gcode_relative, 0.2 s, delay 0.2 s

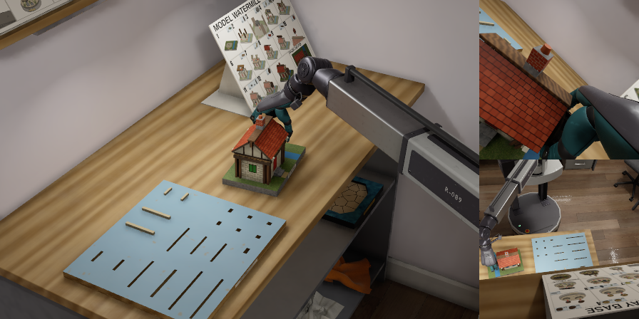R 669 -533 928, -1 -2 -100, 98 -20 0, 66, tips 16 3 123, 24 84 123, 7 85 123, -8 29 65, -17 31 57. Base. Camera 345 1084 1954, 20 -80 -56, -97 -24 -2

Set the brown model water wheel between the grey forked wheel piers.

G91 G1 X0.3 Y0.1 Z-3.6 A0.0 B0.0 C0.0 S51.4
